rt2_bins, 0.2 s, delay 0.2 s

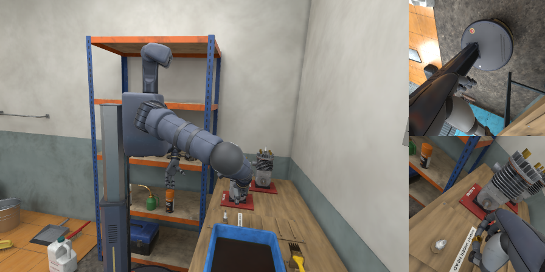R 464 -127 114, 0 0 -100, 30 95 0, 2, tips 18 34 106, 19 57 109, 6 45 63, -10 42 56, -22 42 51. L 199 149 119, 26 -88 -40, 57 -20 80, 96, tips 15 12 123, 21 -106 124, 4 -106 125, -13 -107 122, -28 -104 102. Base. Camera 116 -969 602, 20 96 -18, 98 -19 5

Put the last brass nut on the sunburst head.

0 135 143 159 128 129 137 255 128 128 128 128 128 128 128 128 128 128 128 128 128 128 128 128 128 128 128 128 128 0 128 128 128 128 128 128 128 128 128 128 128 128 128 128 128 128 128 128
